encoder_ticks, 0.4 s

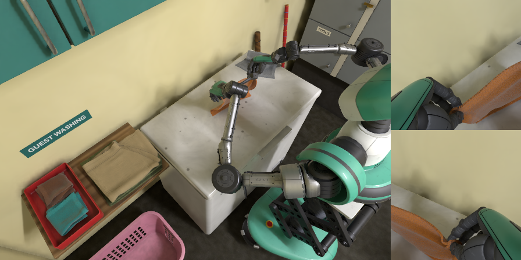R joints 93 49 -83 105 65 -55 65, 572 -74 1034, 5 37 -93, 99 8 8, 0, tips 14 48 121, 22 59 126, 2 58 126, -13 50 122, -27 52 109. L joints 74 48 -56 109 54 -77 51, 562 132 1044, 7 -15 -99, -99 8 -8, 0, tips 18 -48 121, 23 -60 127, 4 -51 124, -13 -49 122, -28 -52 109. Torso joints 261. Base. Camera 39 695 1906, 45 -34 -83, -65 -76 -4
3106,2608,1104,3248,2788,1426,2785,0,14,48,121,22,59,126,2,58,126,-13,50,122,-27,52,109,2885,2591,1414,3288,2661,1170,2627,0,18,-48,121,23,-60,127,4,-51,124,-13,-49,122,-28,-52,109,261,0,0,2048

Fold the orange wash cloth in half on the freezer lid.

3077,2647,1096,3316,2752,1429,2826,0,21,79,101,19,32,113,5,43,119,-13,50,122,-27,51,109,2840,2634,1411,3363,2649,1175,2665,0,21,-79,101,19,-32,114,5,-44,119,-13,-49,122,-28,-52,109,261,0,0,2048
